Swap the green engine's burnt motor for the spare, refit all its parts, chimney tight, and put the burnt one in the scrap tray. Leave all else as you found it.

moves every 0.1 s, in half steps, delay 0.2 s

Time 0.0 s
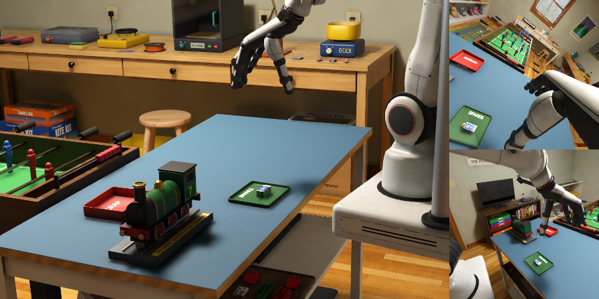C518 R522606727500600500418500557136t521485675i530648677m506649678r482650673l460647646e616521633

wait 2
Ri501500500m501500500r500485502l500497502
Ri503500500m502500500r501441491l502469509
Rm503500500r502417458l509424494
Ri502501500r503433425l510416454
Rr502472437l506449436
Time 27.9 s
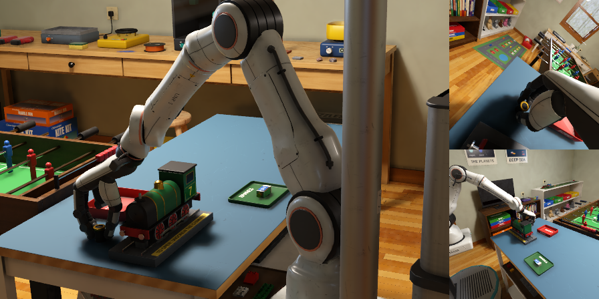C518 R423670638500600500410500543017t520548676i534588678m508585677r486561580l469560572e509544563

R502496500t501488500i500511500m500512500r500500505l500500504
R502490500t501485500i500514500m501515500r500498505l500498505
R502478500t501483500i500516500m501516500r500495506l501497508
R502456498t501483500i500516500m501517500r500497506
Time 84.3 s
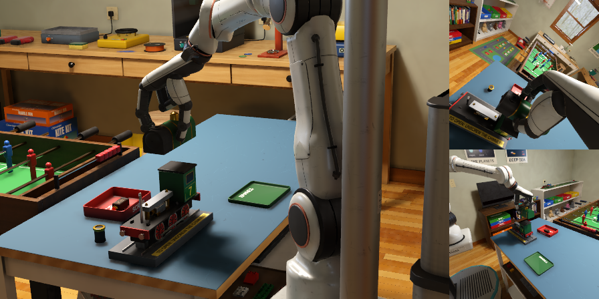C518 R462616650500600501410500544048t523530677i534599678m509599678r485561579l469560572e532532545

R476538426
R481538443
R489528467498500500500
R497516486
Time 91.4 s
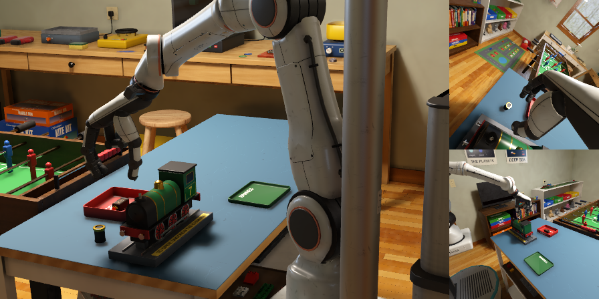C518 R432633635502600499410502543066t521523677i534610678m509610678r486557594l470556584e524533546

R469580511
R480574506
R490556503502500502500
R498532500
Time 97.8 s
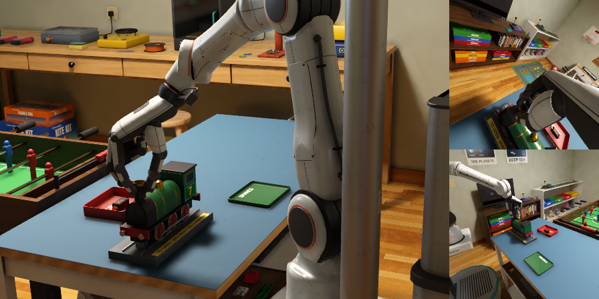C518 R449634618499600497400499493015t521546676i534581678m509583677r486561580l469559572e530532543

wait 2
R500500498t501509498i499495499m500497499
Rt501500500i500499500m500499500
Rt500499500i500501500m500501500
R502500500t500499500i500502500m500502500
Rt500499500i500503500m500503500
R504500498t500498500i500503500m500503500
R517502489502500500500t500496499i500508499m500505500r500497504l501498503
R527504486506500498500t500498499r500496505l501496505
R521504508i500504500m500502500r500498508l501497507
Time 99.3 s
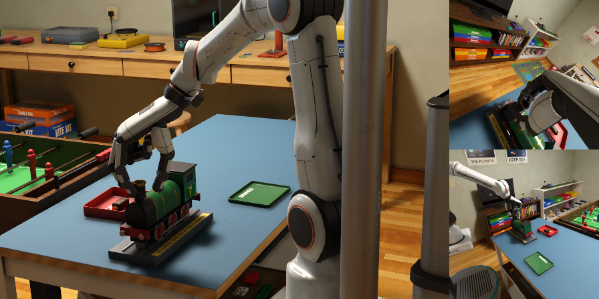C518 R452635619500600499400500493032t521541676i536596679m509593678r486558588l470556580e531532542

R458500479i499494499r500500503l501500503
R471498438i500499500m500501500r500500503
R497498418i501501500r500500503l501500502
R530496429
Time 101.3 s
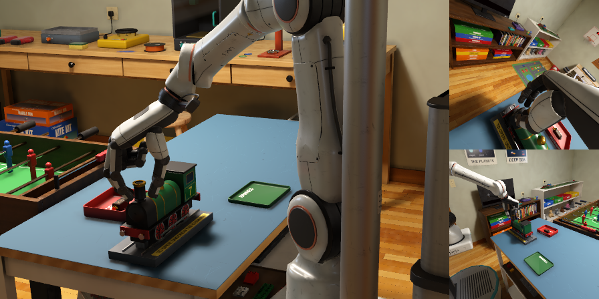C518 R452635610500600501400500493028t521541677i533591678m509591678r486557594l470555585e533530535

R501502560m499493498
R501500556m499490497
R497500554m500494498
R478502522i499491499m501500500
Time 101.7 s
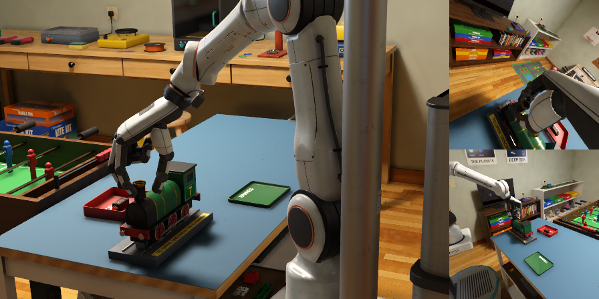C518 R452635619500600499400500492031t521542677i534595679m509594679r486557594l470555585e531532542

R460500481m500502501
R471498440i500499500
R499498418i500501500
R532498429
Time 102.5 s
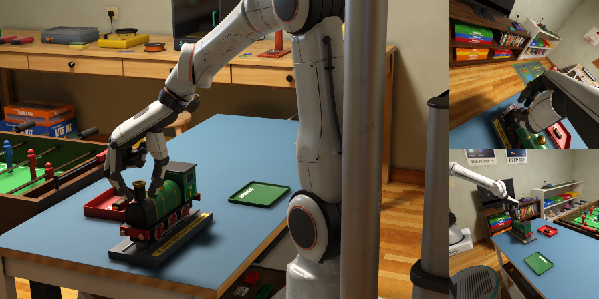C518 R452635611500600501400500493027t521542677i534590678m509591678r486557594l470555585e533530536

R501500562m499493498
R503500558m499491497
R498500552
R478500522i498491498m501500500
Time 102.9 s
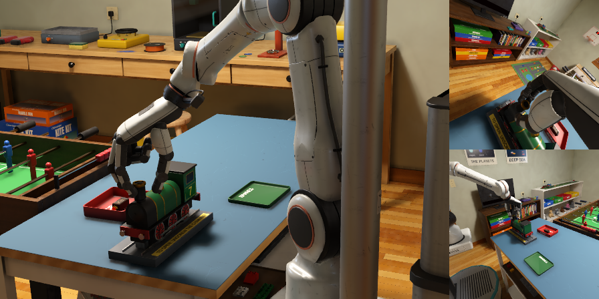C518 R452635619500600499400500492032t521542677i535596679m509594679r486557594l470555585e530532542

R460498483i499493499m500502501
R471498440i500499500m500502501
R497498418i500501500
R530498429
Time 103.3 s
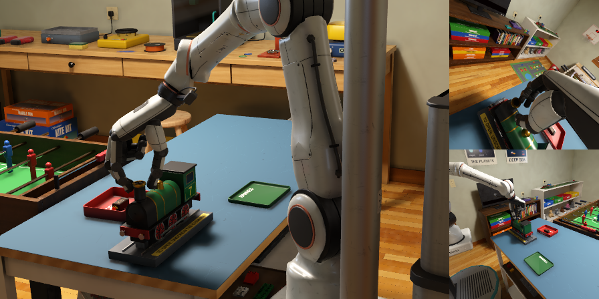C518 R448635624500600499400500493027t521542677i533589678m509590678r486557594l470555585e527533547

R549498458t506507499i500501500
R539498505t502502500
R515500539
R500500554
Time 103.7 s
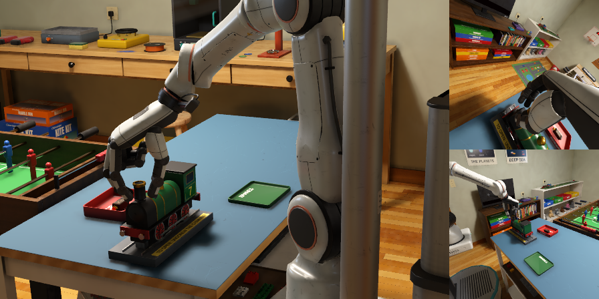C518 R452635610500600501400500493028t521541677i533590678m509591678r486557594l470555585e533530535

R501502560t499500500m499493498
R501500558m499491497
R497500554m500494498
R478500522i499492498m500499500
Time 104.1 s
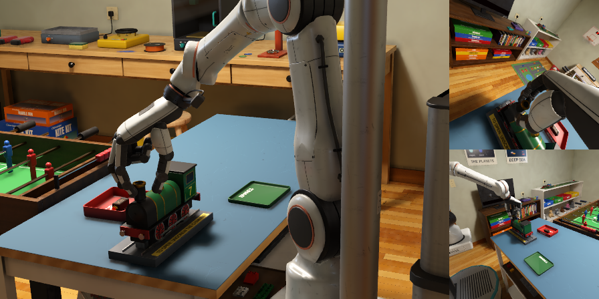C518 R452635619500600499400500492032t522542677i534595679m509594679r486557594l470555585e530532542

R460498481i500495499m500502501
R471498440i500499500
R497498418i500501500
R520498430t504502500
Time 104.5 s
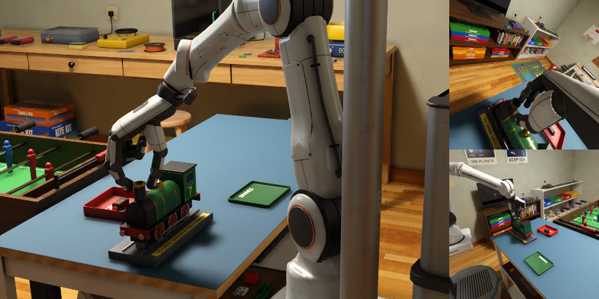C518 R447635623500600499400500493027t521542677i534590677m509590678r486557594l470555585e527533547

R528498453t507508499i500501500
R521500484t502502500
R508500497
hold
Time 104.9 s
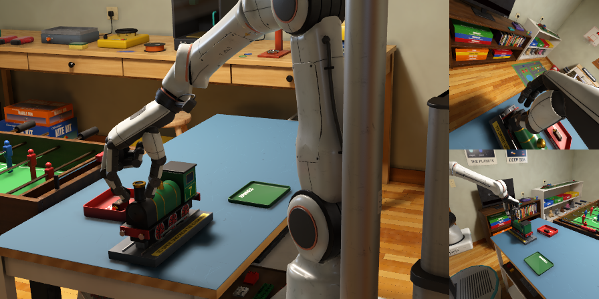C518 R450635610500600501400500493028t521541677i534591678m509591678r486557594l470555585e533530536

R502498500
hold
hold
R514498499
R524498504
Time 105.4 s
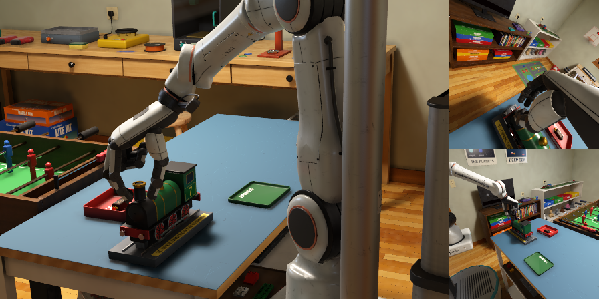C518 R450635610500600500400500493028t522542677i534591678m509591678r486557594l470555585e533530536

R518498523
R505500542
R499500554m500498499
R501502558m499492498
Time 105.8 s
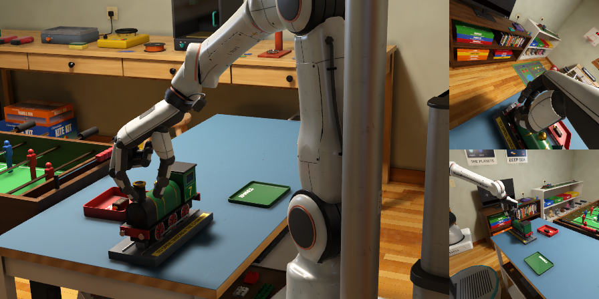C518 R453635611500600500400499493029t522542677i534591678m509593679r486557594l470555585e534530536

R501502556m499490497
R496500552m499493497
R476500522i498490499m500500499
R458498479m500502501
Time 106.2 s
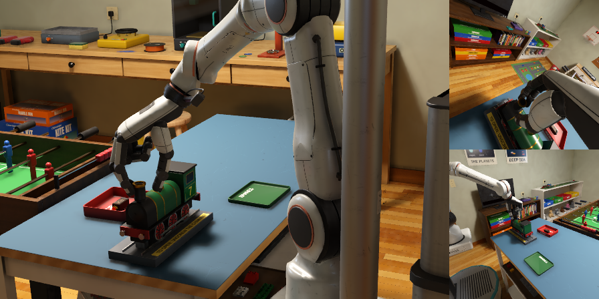C518 R452635622500600499400500492032t522542677i535599679m509591678r486557594l470555585e530532545

R469498438i500499500
R497498418i500501500
R530498427
R549498456t505507499i500501500
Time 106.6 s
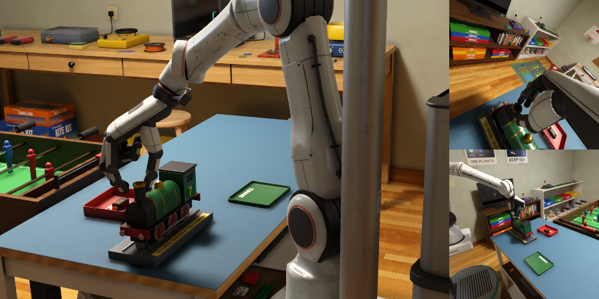C518 R446635620501600500400501493029t519540677i533589678m509591678r486557594l470555585e528532545

R537500505t501502499
R513500539
R500500554t499499500
R501502560m499493498
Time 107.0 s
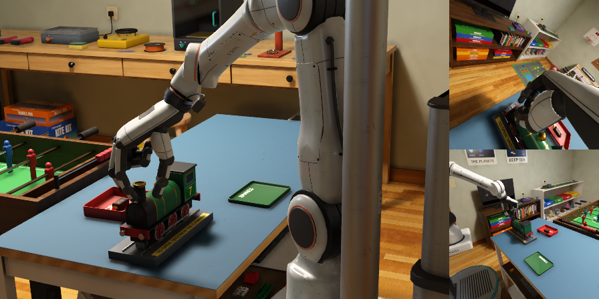C518 R453635611499600501400499493028t522542677i533591678m509593679r486557594l470555585e534530536

R501502556m499490497
R496500552m500495498
R478500520i498491498m501500500
R458498479i499494499m500502501
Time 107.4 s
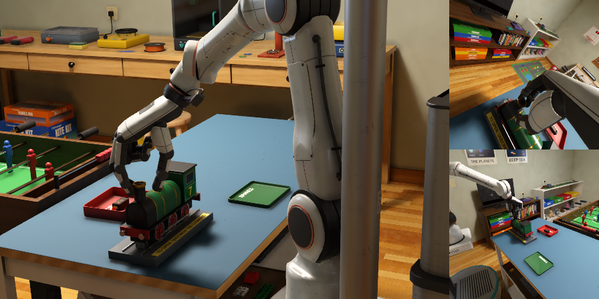C518 R452635622500600499400500492032t521541677i535599680m509591678r486557594l470555585e529532545

R469498438i500499500
R497498418i501501500m500501500
R532498429t503503500
R549498460t505508499i500501500
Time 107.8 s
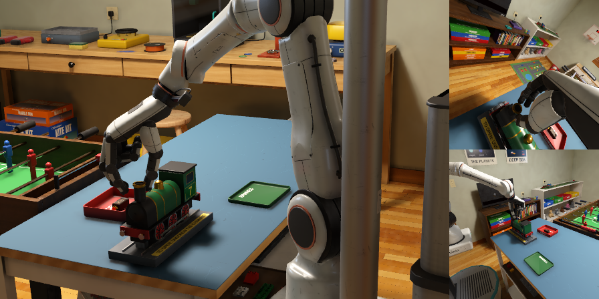C518 R446635620501600500400501493030t518539677i533589678m509591678r486557594l470555585e528532545

R539500505t501502499
R513500539
R500500554t500499500
R501500560m498494498
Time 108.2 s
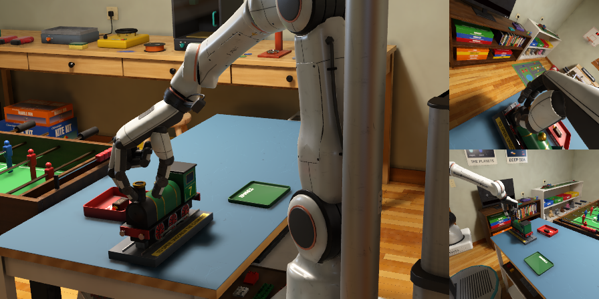C518 R453635611499600501400499493028t522543676i534591678m510593678r486557594l470555585e534530536

R501500556m499491497
R497500554m499494498
R478500522i498491498m500499500
R460500481m500501501
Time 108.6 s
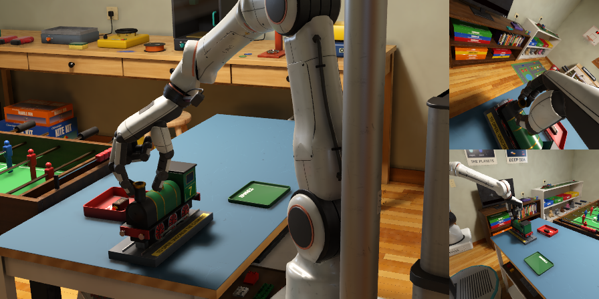C518 R452635622500600500400500492032t521542676i535598679m509591677r486557594l470555585e530532544

R471498440i500499500
R497498418i501501500
R532498429m500501500
R551498458t505508499i500501500
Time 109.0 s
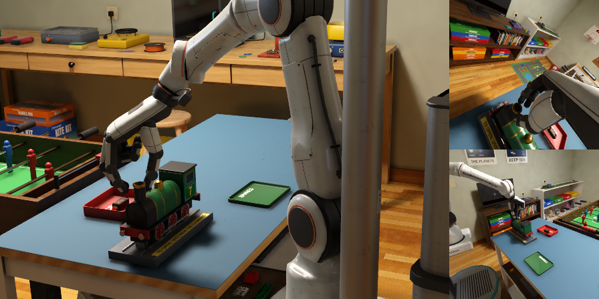C518 R446635620501600500400501493029t518540677i533590678m509590678r486557594l470555585e528532545

R539498505t501502500
R513498537
R500500554
R500502554m499493498
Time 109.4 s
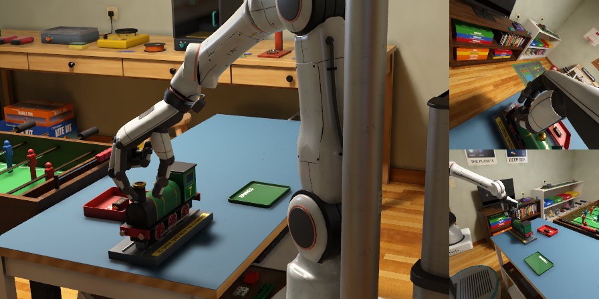C518 R453635612499600500400499493029t522542676i534591678m509595679r486557594l470555585e533531537

R490500525m499491497
R482498498m500493498
R485498489i499495499m500499500
Ri500498500m500502501
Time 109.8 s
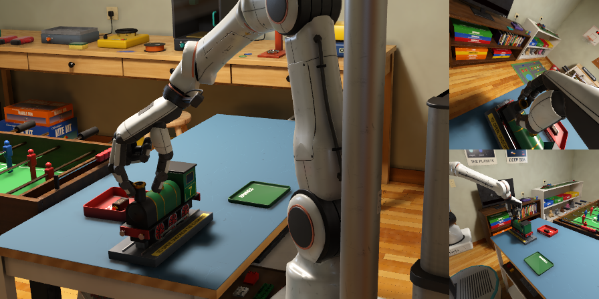C518 R451635619500600499400500492030t522542677i534595678m509591677r486557594l470555585e530532543

Ri500500501
Ri500501500
Rt500503500i500498500m500497500
R500500498t500505500i500494500m500495500
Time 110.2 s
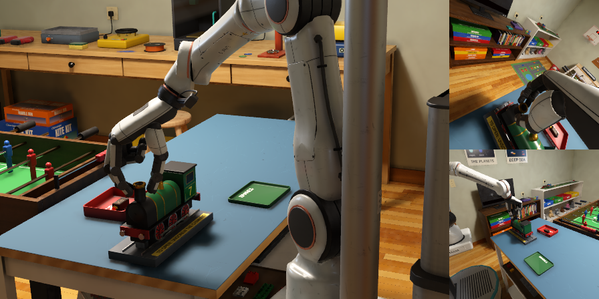C518 R450635618500600500400500493028t522542677i534591678m509591678r486557594l470555585e530532542

Rt500505500i500495500m500495500
Rt499500500i500494500m500495500
R502498500i500495500m500495500
Ri500499500m500495500
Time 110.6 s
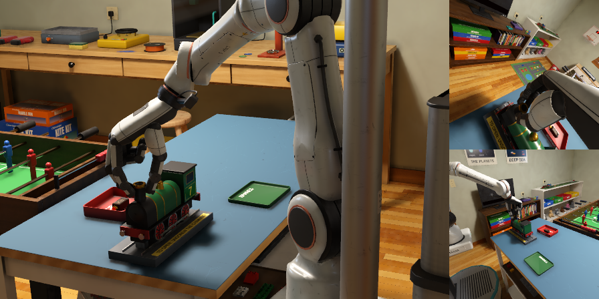C518 R449635618500600500400500493020t521545677i534586678m509586678r486557594l470555585e530532542

Rt500503499i500498499m500500499
Rt501516496i498492497m500495497r500500498l500500498
Rt502526492i498487496m500490495r500500496l501500496
Rt503526491i497486495m500489495r500500496l501501496
Ri497486495m499488495r500500496l501501496
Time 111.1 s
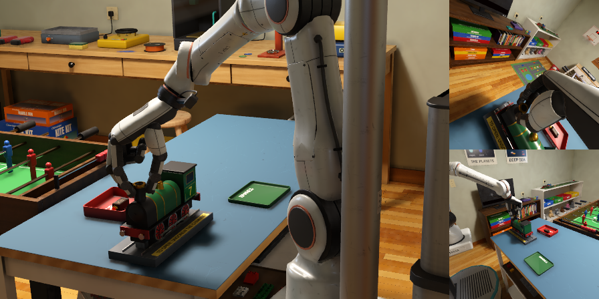C518 R449635618500600500400500493016t521546676i534584678m509583678r486557594l470555584e530532542

Ri497486495r500500496l501501496
Rr500500496
R500498500500502500500r499501496l500501497
R500498500500516500500r499501496l500501497
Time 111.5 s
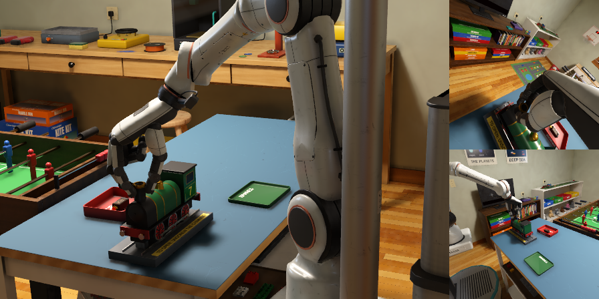C518 R449635618500600500400500493014t521547676i534583678m509582677r486557588l470557579e530532542

R502498500500530500500
R502498498502536500500t503527491i497485495r500501496l500501497
R500498500502536500500t504526491i497486495
R500498500502536500500r500502498l500501498
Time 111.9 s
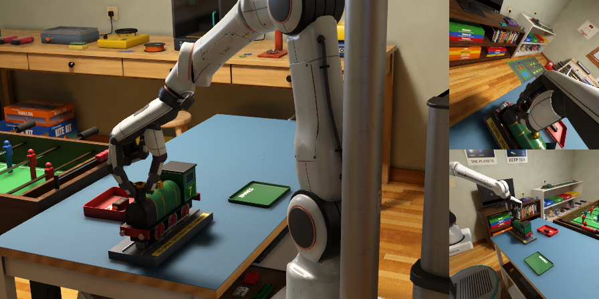C518 R450635618500600499400500504014t521547676i534583678m508582677r486558583l470558575e531531539

R502498500502538500500t505525492r499502499l500501499
R502498500502538498500t506528490i497486495m500488494r499502499
R502498500500536498500t506524492i497488496m500489495
R502498500500536500500t506526491i497487495m500488494r500501499
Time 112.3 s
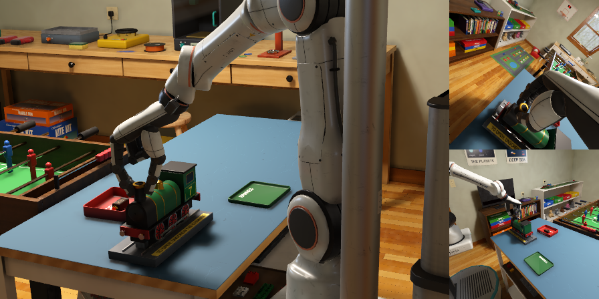C518 R449635618500600500405500532013t519547676i534582678m508582677r486560580l469559572e535530532

R502498500502538500500t506530489i497485494m499486493
R502500500502536498500t507533488i496483494m499485493
R502498500502536498500t507535486i496482493m499484492
R502498500500536500500t508534487
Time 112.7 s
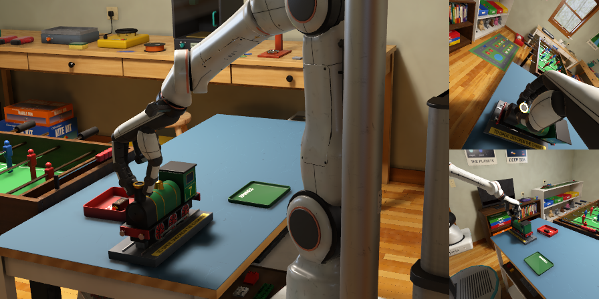C518 R450635618500600499418500557013t520547676i534582678m509582677r486561579l469560572e538529528

R502498500500536500500
R502498502500536498500t508533488m499485493
R502498502502536498500t507526491i497486495m499488495r500501499
R502498502502538498500t508524492i497487495m499489495
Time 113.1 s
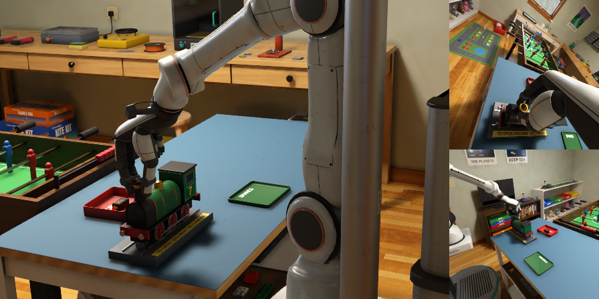C518 R450635618500600499435500576013t519548676i535582678m509582677r486561579l469560572e539529525

R502498502500538500500
R502498502500538500500
R502498502502538498500t510528490i496486494m500488494
R502498504502538498500t510531489i495484494m499486494
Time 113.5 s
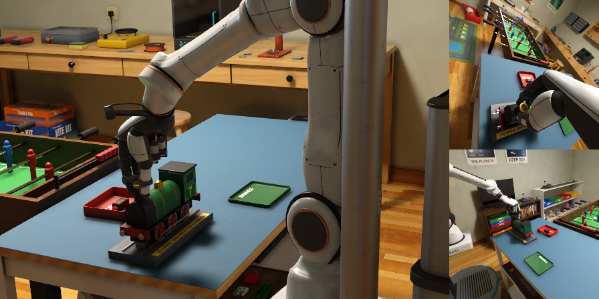C518 R450635617499600499461500592012t518548676i535581678m508581677r486561579l469560572e539529526

R502496504500538498500t511534486i495483493m499485492
R502496504500540498500t512535486
R502496504500540500500t513534487
R504496504500530500500t514534487m500485493
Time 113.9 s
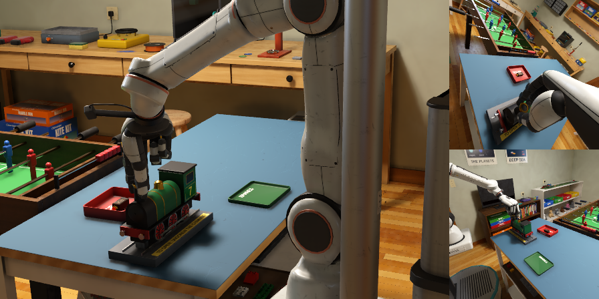C518 R449635617500600500484500599012t517548676i535581678m508581677r486561579l469560572e536530528

R502498500500494500500t516535487
hold
hold
hold
